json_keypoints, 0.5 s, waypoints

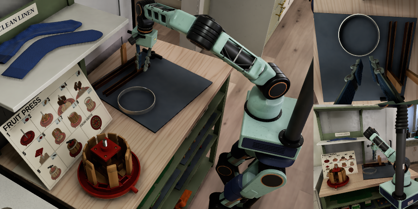R 574 -97 172, 8 3 -100, 99 -12 8, 20. Base. Camera 155 1094 1108, 21 -70 -68, -96 -28 0
{"arm": {"points": [564.7, -100.6, 291.4, 554.6, -94.8, 170.3, 594.0, -99.7, 173.4]}, "base": [0.0, 0.0, 0.000]}

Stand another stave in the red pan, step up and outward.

{"arm": {"points": [644.7, -239.4, 283.6, 626.6, -230.9, 163.7, 662.9, -247.4, 163.6]}, "base": [-0.1, 0.2, 0.000]}
